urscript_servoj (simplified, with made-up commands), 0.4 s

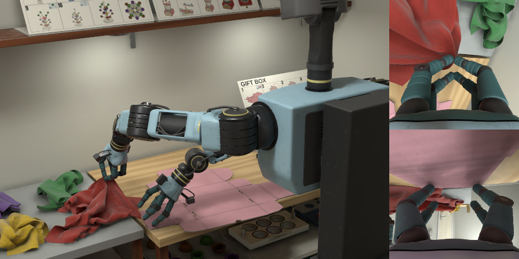R joints 67 -21 -105 45 -94 25 79, 455 301 30, 19 70 -69, -97 25 -1, 67, tips 19 -43 131, 19 41 131, -19 41 131, -19 -41 131. L joints 88 31 -114 51 -95 47 42, 701 321 76, 46 12 -88, 85 20 48, 0, tips 16 6 129, 19 -8 130, -19 -5 128, -19 5 129. Torso joints 739. Base. Camera -972 952 827, 82 -47 -32, -51 -86 -3
right: servoj([1.1757, -0.3622, -1.8304, 0.7928, -1.6344, 0.4332, 1.3874])
right: rq_move(101)
right: set_thumb([0.019, -0.043, 0.131])
right: set_index([0.019, 0.041, 0.131])
right: set_middle([-0.019, 0.041, 0.131])
right: set_ring([-0.019, -0.041, 0.131])
left: servoj([1.5380, 0.5417, -1.9932, 0.8893, -1.6603, 0.8151, 0.7307])
left: rq_move(255)
left: set_thumb([0.016, 0.006, 0.129])
left: set_index([0.019, -0.008, 0.130])
left: set_middle([-0.019, -0.005, 0.128])
left: set_ring([-0.019, 0.005, 0.129])
set_torso([0.739])
set_base([0.000, 0.000, 0.0000])

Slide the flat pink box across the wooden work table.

right: servoj([1.1437, -0.3740, -1.8167, 0.7545, -1.6022, 0.4403, 1.3201])
right: rq_move(156)
right: set_thumb([0.018, -0.032, 0.130])
right: set_index([0.019, 0.025, 0.130])
right: set_middle([-0.019, 0.026, 0.129])
right: set_ring([-0.019, -0.026, 0.129])
left: servoj([1.5546, 0.5321, -1.9769, 0.8655, -1.6420, 0.8388, 0.6995])
left: set_thumb([0.019, -0.015, 0.115])
left: set_index([0.019, 0.029, 0.103])
left: set_middle([-0.019, 0.027, 0.104])
left: set_ring([-0.019, -0.027, 0.105])
set_base([0.000, 0.000, -0.0004])
